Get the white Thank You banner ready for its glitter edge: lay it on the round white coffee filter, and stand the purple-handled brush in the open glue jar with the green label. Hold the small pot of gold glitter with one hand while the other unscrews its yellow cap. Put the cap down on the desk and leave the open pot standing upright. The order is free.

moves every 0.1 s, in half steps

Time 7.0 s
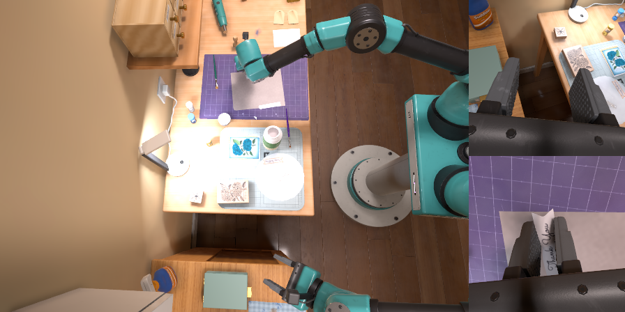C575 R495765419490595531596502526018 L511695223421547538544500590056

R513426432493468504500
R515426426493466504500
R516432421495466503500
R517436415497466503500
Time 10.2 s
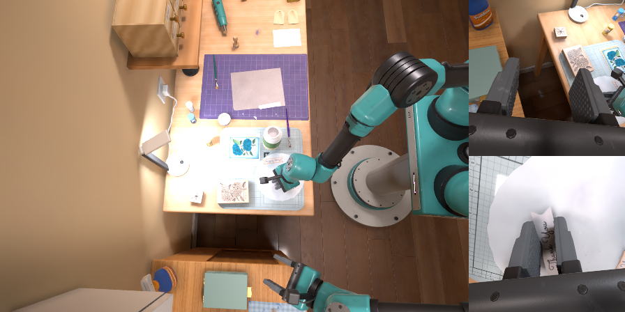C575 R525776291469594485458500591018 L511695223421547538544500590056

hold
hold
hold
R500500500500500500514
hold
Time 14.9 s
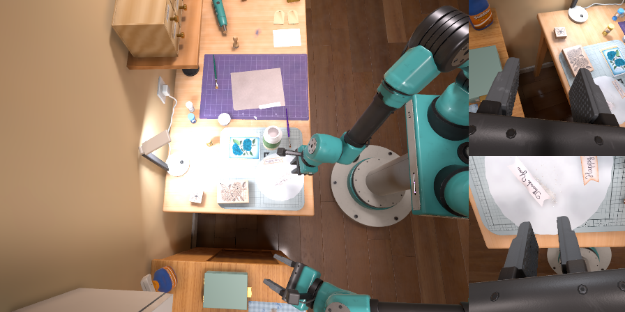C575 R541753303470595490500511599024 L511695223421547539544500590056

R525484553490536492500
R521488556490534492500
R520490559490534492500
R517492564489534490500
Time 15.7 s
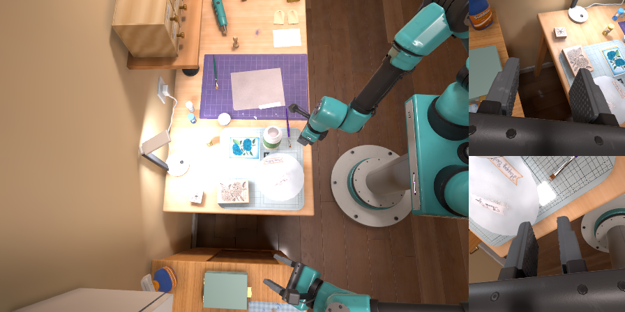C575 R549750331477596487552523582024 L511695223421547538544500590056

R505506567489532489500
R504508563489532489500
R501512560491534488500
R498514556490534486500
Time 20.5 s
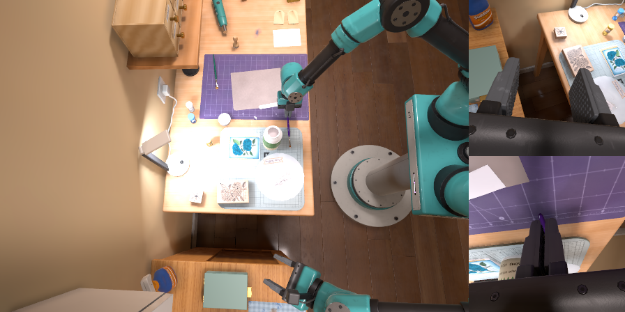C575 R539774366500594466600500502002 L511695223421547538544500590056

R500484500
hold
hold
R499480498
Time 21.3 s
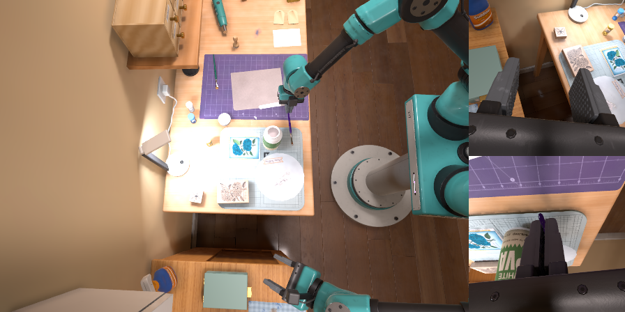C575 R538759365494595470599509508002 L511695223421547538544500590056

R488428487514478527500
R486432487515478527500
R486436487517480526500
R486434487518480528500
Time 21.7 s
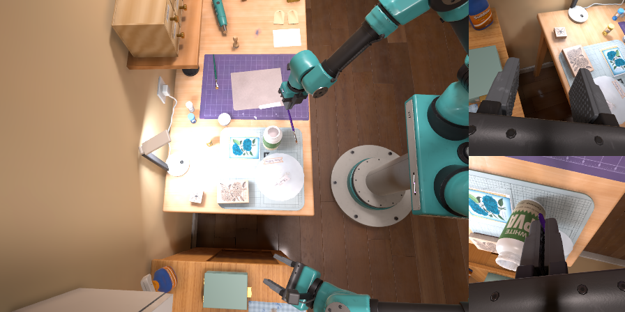C575 R535744362479595479593527526002 L511695223421547538544500590056

R486434487517480526500
R486434487519480526500
R486436487521480523500
R488438487521480523500
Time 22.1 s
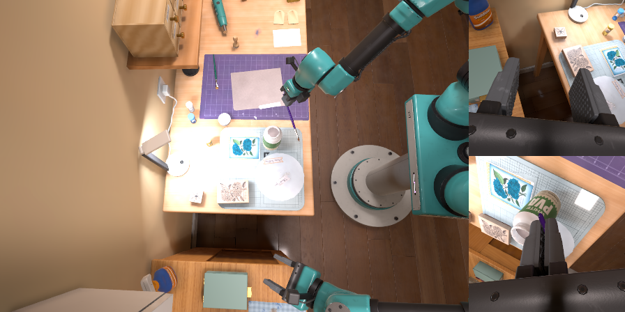C575 R532730359463592488581538545002 L511695223421547538544500590056

R486442485521480523500
R485446483521482523500
R485448483523482523500
R483448484525480522500
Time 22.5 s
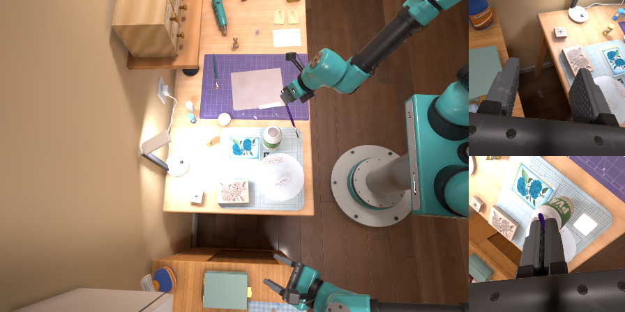C575 R529717355448586497566542562002 L511695223421547538544500590056

R483452482526482520500
R482456480526482520500
R482460478526482520500
R482466478528484519500
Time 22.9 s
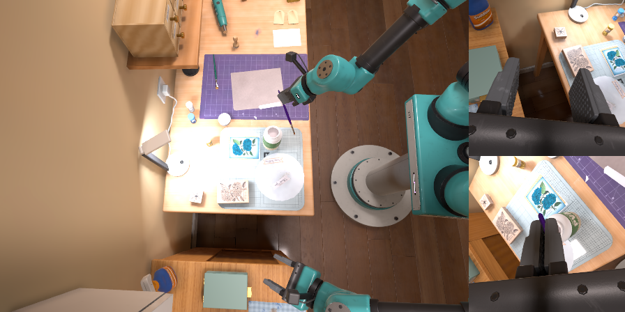C575 R525707351436576505550537578002 L511695223421547538544500590056

R481468476528484519500
R479474475530486519500
R479478475530486519500
R480484472530486519500
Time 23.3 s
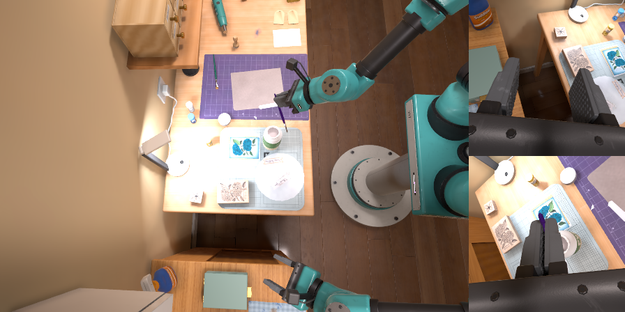C575 R521701345424564514536524590002 L511695223421547538544500590056

R480488470529488517500
R477492469531490517500
R480494470531490515500
R486496477524492512500
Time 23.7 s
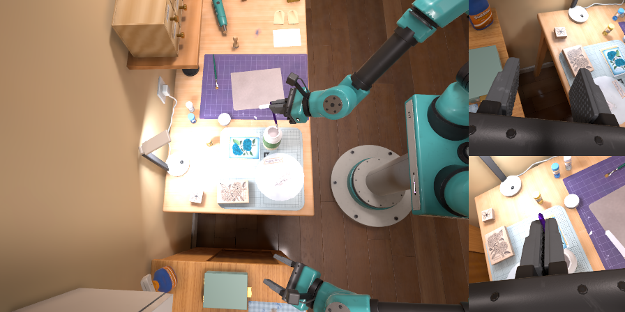C575 R517699339416550520527506596002 L511695223421547538544500590056

R490498484515496509500
R494500493507498504500
hold
hold
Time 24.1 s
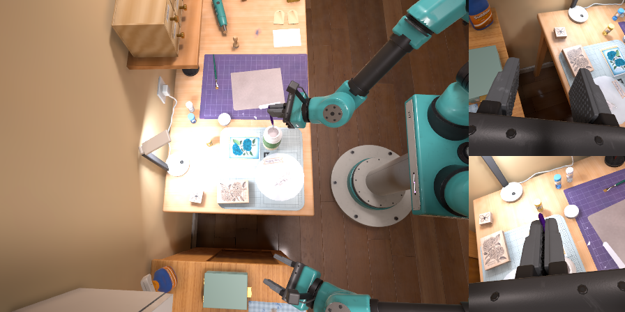C575 R515699337413545522524500597002 L511695223421547538544500590056

hold
R500516500
R499534498
R501556498
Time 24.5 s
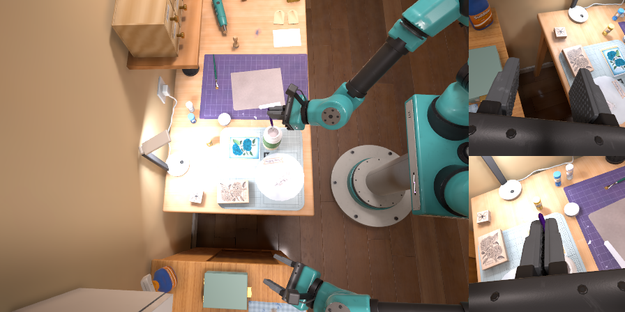C575 R515704336413545522524500597002 L511695223421547538544500590056

R505570497
R508580498
R510582497
R510582497
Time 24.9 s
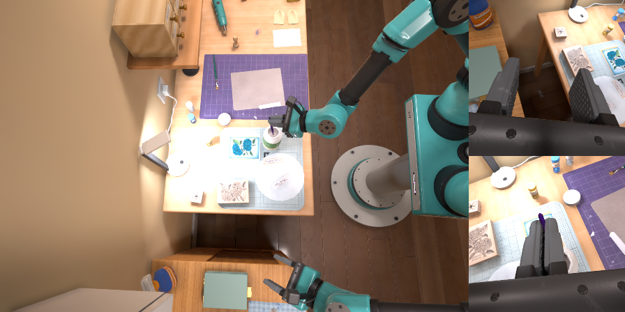C575 R517721336413545522524500597002 L511695223421547538544500590056

R510582497
R510574499
R508564498
R506546498
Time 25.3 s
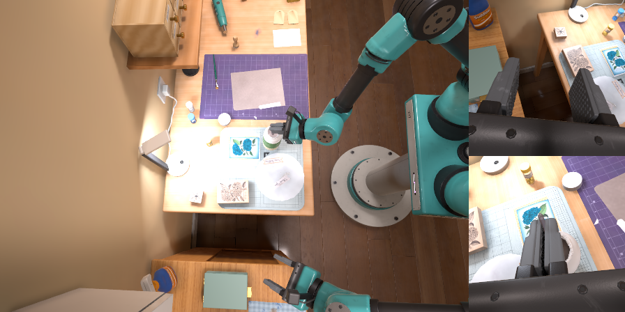C575 R519735335413545522524500597002 L511695223421547538544500590056

R504528499
R502512499
hold
hold
hold
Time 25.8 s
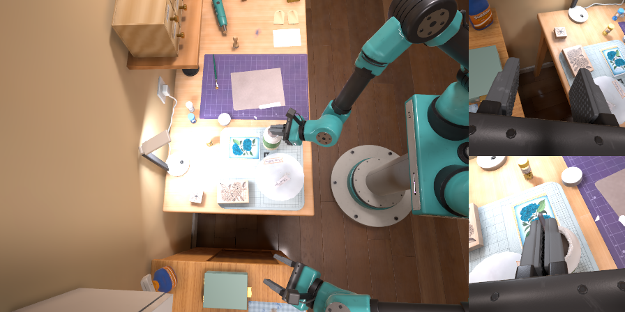C575 R519739335413545522524500597002 L511695223421547538544500590056

R500500500500500500530
hold
hold
hold
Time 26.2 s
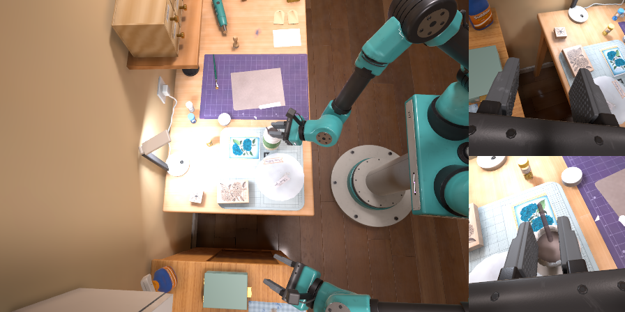C575 R519739335413545522524500597029 L511695223421547538544500590056

hold
hold
R506496498
R514490496
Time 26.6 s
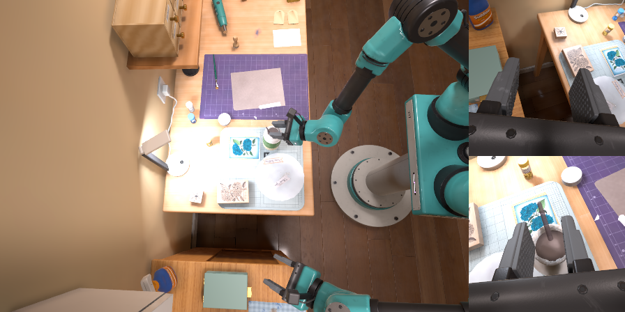C575 R520738335413545522524500597032 L511695223421547538544500590056

R527478493
R543468489
R552462486
R554460486
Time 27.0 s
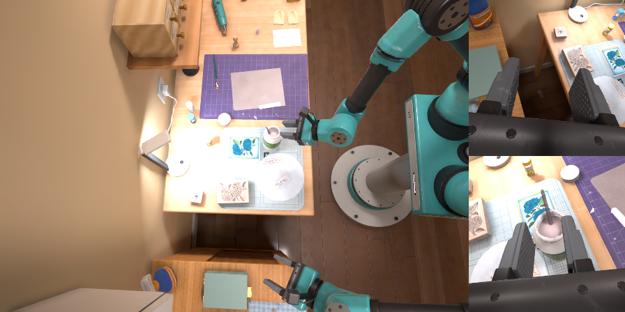C575 R530731333413545522524500597032 L511695223421547538544500590056

R546466488
R533474491
R517484495
R508494498
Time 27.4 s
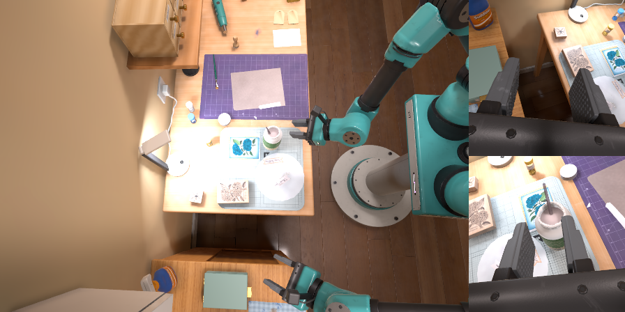C575 R536726331413545522524500597032 L511695223421547538544500590056

hold
hold
hold
R495498505501498496508 L494510516500500500490
R490496509500496492500 L486520535500502500500
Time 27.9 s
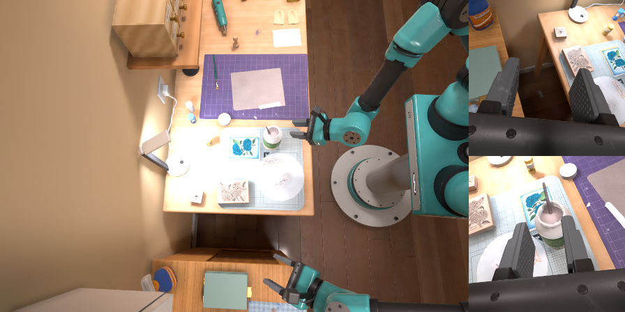C575 R536726331414546521524500597033 L511696224421547538544500590053

R485494514499492490500 L476534556500504500500
R482490517501490487500 L470542572500504500500
R479486522500486485500 L467548585500506500500
R478480525498484484500 L467550585500506500500
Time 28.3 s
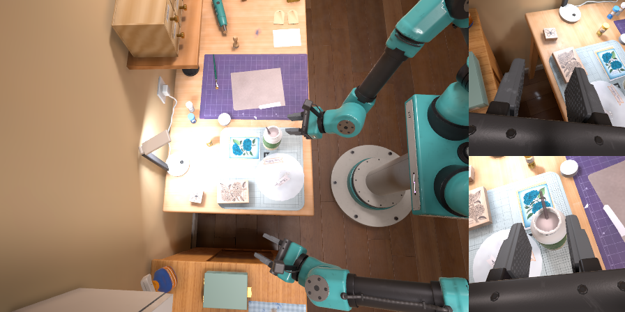C575 R532724335417554515516497599040 L505705239422547541547500588046

R478476527498482484500 L465550588500506500500
R481472528498478484500 L464552588500506500500
R482470527498478486500 L466552590500506500500
R486468524497478488500 L465550588500506500500
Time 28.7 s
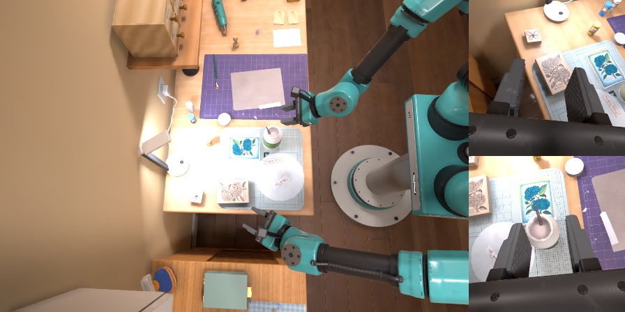C575 R528718341423564502501497600040 L497716259424547545551500586046

R488464526497476490500 L465550588500506500500
R491462527498476492500 L465550588500506500500
R491456527497476495500 L465550588500506500500
R494456524497474495500 L465550588500506500500
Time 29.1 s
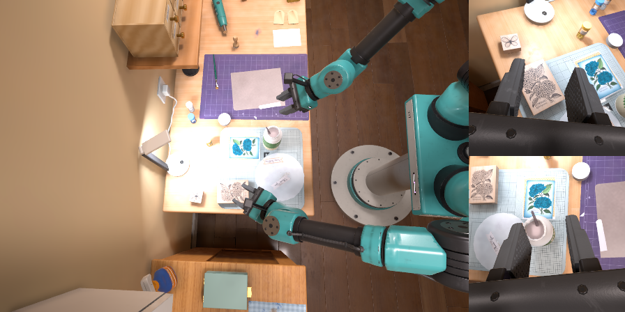C575 R525710347428568488483499598040 L489727278426548548555500584046

R497452526497474497500 L466552590500506500500
R498452525496474499500 L463552588500506500500
R501452527496476501500 L465548586500506500500
R503450528497476503500 L466550590502506499500
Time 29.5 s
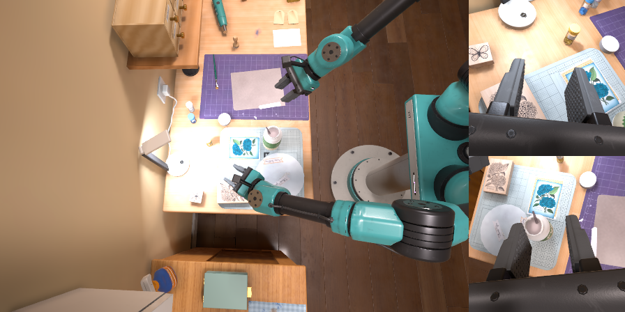C575 R525699352432568472464502593040 L481739298429548551559500581046

R507448525497474503500 L465550588501506502500
R507448525497474505500 L465552586501506502500
R509446527498476507500 L465556586501506502500
R512448524498478507500 L463558580500504500500
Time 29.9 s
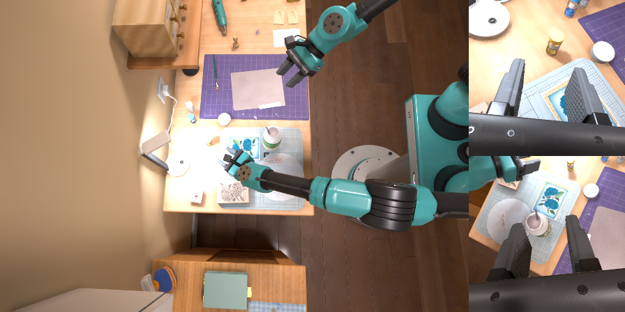C575 R527688358437566459447502585040 L473750317431547555563500578046

R511454520497480505500 L463566570500504500500
R511464518497482505500 L465568555
R507472513497486505500 L471560532
R507478511499490504500 L482542519
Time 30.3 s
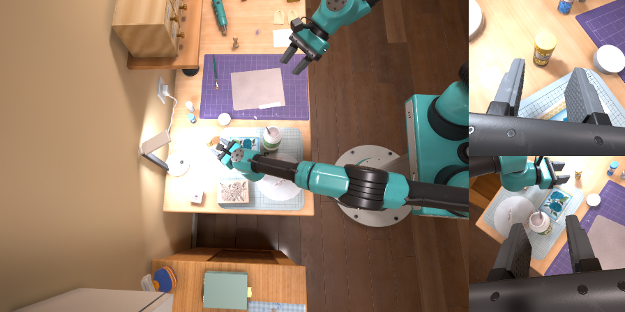C575 R529679362440562449436501577040 L466764329433547557564500577046

R503486505 L489520507
hold
R500500500 L499500498
hold
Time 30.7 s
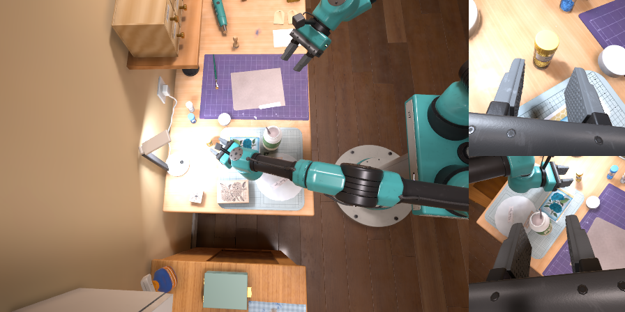C575 R530678363441562448434500575040 L464767330432547556564500577046

hold
L491510506500500500496
L484520510
L481528515
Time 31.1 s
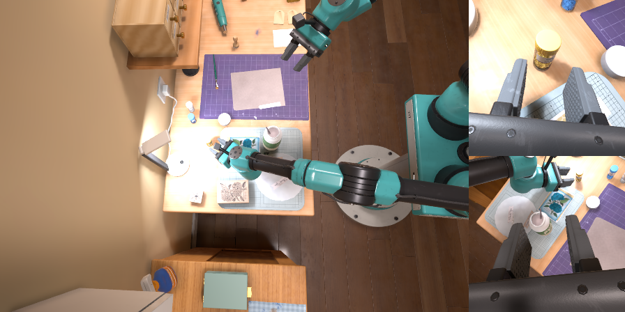C575 R530678363441562448434500575040 L463769331432547556564500577042

L479526514
L481526513
L482520511
L486514510
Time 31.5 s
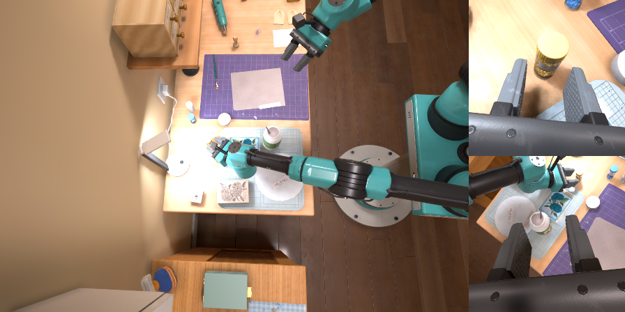C575 R530678363441562448434500575040 L458775334432547557564500577042

L487510507
L489510507
L493506506
L497502505
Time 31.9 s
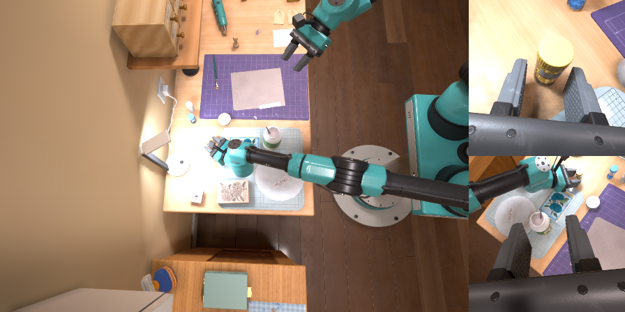C575 R530678363441562448434500575040 L456777336432547556564500577042

L499500502
hold
L500500500500500500460
L500500500500500500460
